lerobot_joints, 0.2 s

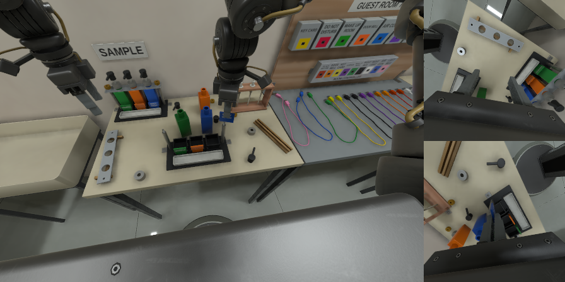R joints 127 16 -110 113 -68 29 116, 457 -112 993, 0 -1 -100, -94 34 0, 4. L joints 137 31 -127 103 -72 36 81, 509 282 1037, 0 0 -100, 96 27 0, 64. Torso joints 629. Base. Camera 122 -10 1315, 58 -9 -81, -15 -99 0
{"right_j1.pos": 126.9, "right_j2.pos": 16.0, "right_j3.pos": -109.5, "right_j4.pos": 112.7, "right_j5.pos": -68.4, "right_j6.pos": 29.3, "right_j7.pos": 115.9, "right_grip.pos": 3, "left_j1.pos": 137.1, "left_j2.pos": 30.8, "left_j3.pos": -127.1, "left_j4.pos": 103.1, "left_j5.pos": -72.0, "left_j6.pos": 35.9, "left_j7.pos": 80.7, "left_grip.pos": 58, "t1.pos": 628.6, "forward.pos": 0.0, "left.pos": 0.0, "turn_left.pos": 0.0}

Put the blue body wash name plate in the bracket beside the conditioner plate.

{"right_j1.pos": 122.5, "right_j2.pos": 11.3, "right_j3.pos": -109.4, "right_j4.pos": 114.1, "right_j5.pos": -65.0, "right_j6.pos": 24.2, "right_j7.pos": 113.0, "right_grip.pos": 0, "left_j1.pos": 136.9, "left_j2.pos": 30.8, "left_j3.pos": -127.1, "left_j4.pos": 103.2, "left_j5.pos": -71.9, "left_j6.pos": 35.7, "left_j7.pos": 80.8, "left_grip.pos": 58, "t1.pos": 629.6, "forward.pos": 0.0, "left.pos": 0.0, "turn_left.pos": 0.0}
